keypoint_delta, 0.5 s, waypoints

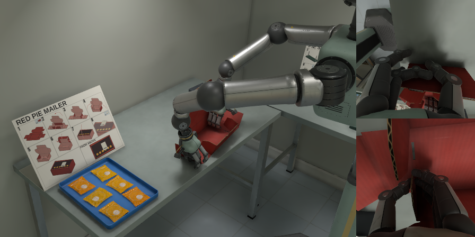R 215 1032 1633, -7 100 6, -55 1 -84, 0, tips 0 -12 143, 23 1 144, 0 3 145, -23 4 146. L 99 1029 1330, 29 95 13, -75 14 65, 0, tips 0 31 144, 23 -17 147, 0 22 110, -23 -30 146. Base. Camera 1051, 1 52 85, 100 -2 0

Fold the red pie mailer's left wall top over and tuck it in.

R502517502499500500499499500t500517493i500494499m500493497r500490496 L521493502469501518478506513t500501500i500500500m500500492r500500500 B500500500
